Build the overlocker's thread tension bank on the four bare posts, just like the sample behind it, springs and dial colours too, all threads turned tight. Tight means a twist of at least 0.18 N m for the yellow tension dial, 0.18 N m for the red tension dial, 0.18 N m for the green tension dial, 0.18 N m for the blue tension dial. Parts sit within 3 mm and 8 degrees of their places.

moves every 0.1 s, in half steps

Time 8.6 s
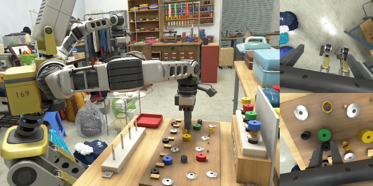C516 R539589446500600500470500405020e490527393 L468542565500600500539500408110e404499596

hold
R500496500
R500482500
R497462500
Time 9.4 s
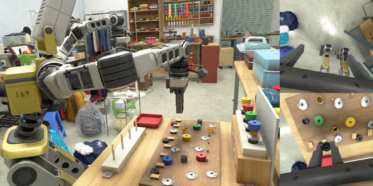C516 R529572444501600500470500405020e486523388 L468542565500600500539500408110e404499596

R404476484e459504452
R396492483e458518451
R395502482e455522451
R399502483
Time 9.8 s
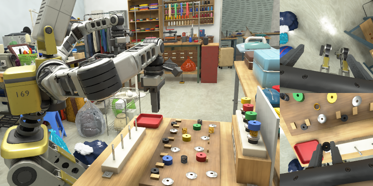C516 R507570440501600500470500405020e476525377 L468542565500600500539500408110e404499596

R409504486
R424506488
R447508492
R467510496
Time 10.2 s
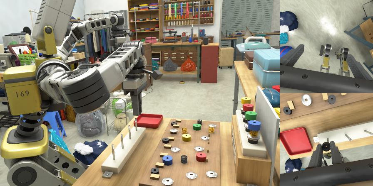C516 R493571438501600500470500405020e469530371 L468542565500600500539500408110e404499596

R484510497
R494510498
hold
hold
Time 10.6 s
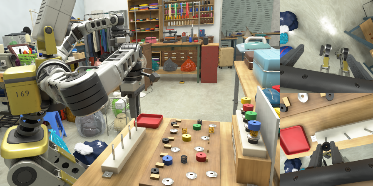C516 R491573438500600500470500405020e468531371 L468542565500600500539500408110e404499596

hold
R502506501
R503510503
R502508501
R500506500
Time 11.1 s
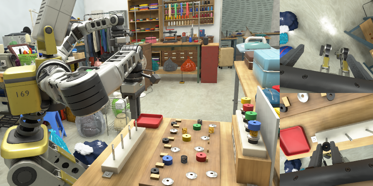C516 R492574438500600500470500405020e468532371 L468542565500600500539500408110e404499596

R500510500
R500514500
R500514500
R500514500
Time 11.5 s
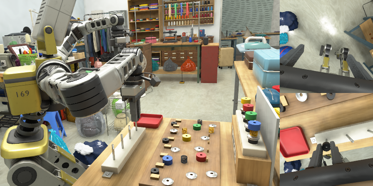C516 R492577438500600500470500405020e468532371 L468542565500600500539500408110e404499596

R500512500
R500508500
R500504500
hold
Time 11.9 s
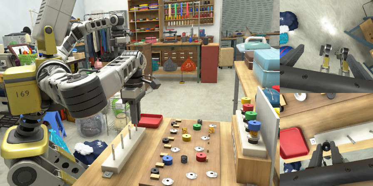C516 R492578438500600500470500405020e468533370 L468542565500600500539500408110e404499596

hold
R500512500
R500524500
R500530500
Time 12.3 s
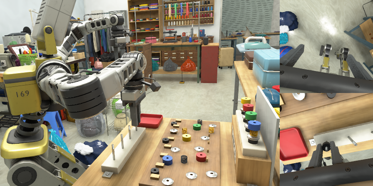C516 R492580438500600500470500405020e468533370 L468542565500600500539500408110e404499596

R500530500
R500522500
R500514500500500500510
hold
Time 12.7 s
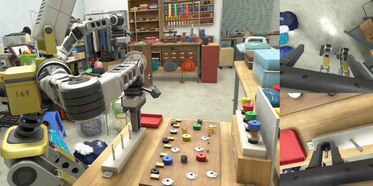C516 R492586438500600500470500405030e468534370 L468542565500600500539500408110e404499596

hold
hold
R500496500
R500482500
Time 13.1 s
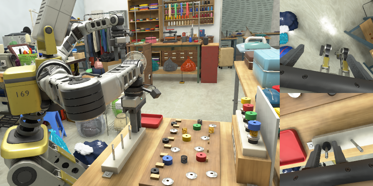C516 R492586438500600500470500405030e468534370 L468542565500600500539500408110e404499596

R502460501
R510434501
R524422502500500500507
R556442508e526464522
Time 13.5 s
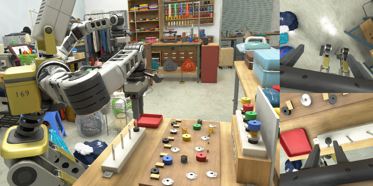C516 R496572438501600500470500405037e470531371 L468542565500600500539500408110e404499596

R589472512
R605492513
R606500514
R606502514
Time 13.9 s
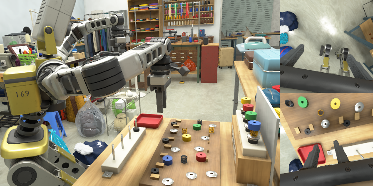C516 R515569441500600500470500405037e478524380 L468542565500600500539500408110e404499596

R606502514
R607506512e543480557
R607508512
R607514512
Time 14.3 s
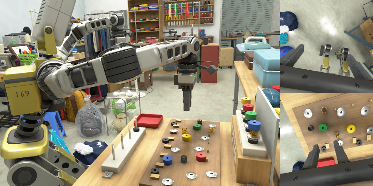C516 R541570444500600500470500405037e488520392 L468542565500600500539500408110e404499596

R605520513
R595532512
R580542510
R553544505
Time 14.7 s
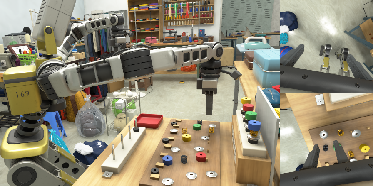C516 R560577447500600500470500405037e497523408 L468542565500600500539500408110e404499596

R526540504
R508528499
R503516500
hold
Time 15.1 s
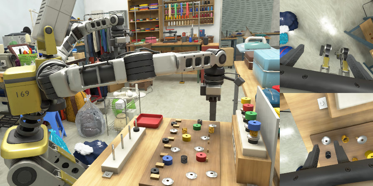C516 R562582447500600500470500405037e498526411 L468542565500600500539500408110e404499596

hold
hold
R500516500
R500532500
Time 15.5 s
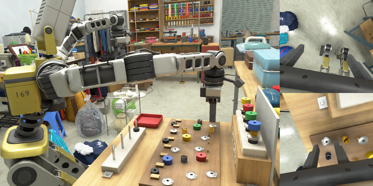C516 R561584447500600500470500405037e499526411 L468542565500600500539500408110e404499596

R501536498
R501528498
R500516500
R500508500
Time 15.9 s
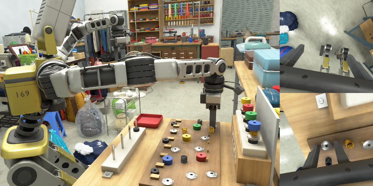C516 R562589447500600500470500405037e499529411 L468542565500600500539500408110e404499596

hold
hold
R500500500500500500463
hold
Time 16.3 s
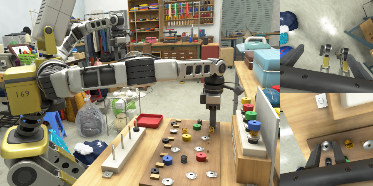C516 R562590447500600500470500405026e499529411 L468542565500600500539500408110e404499596

hold
hold
R500498500
R500482500
R497460500
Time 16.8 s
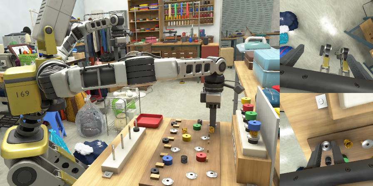C516 R562587447500600500470500405025e499529411 L468542565500600500539500408110e404499596

R483434499e490464487
R467418496
R440430491
R417452490
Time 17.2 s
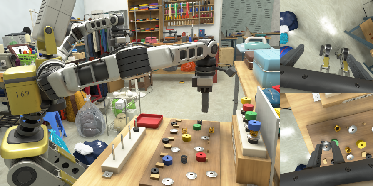C516 R552572445501600500470500405025e495521404 L468542565500600500539500408110e404499596

R403476488
R397492486
R395500487
R395502487e457508443
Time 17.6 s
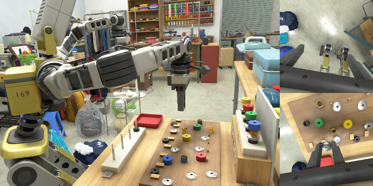C516 R533570443501600500470500405025e485522388 L468542565500600500539500408110e404499596

R395502487
R394500486
R394500486
R397502489
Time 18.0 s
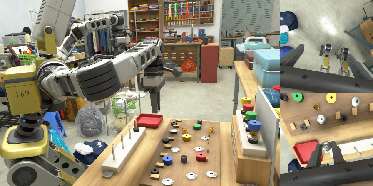C516 R510570440501600500470501405025e476526377 L468542565500600500539500408110e404499596

R408504488
R424508491
R447512495
R469512497
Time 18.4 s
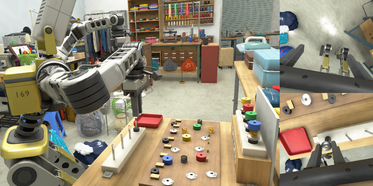C516 R493572438501600500470500405025e469531371 L468542565500600500539500408110e404499596

R486512498
R496510499
hold
hold
hold
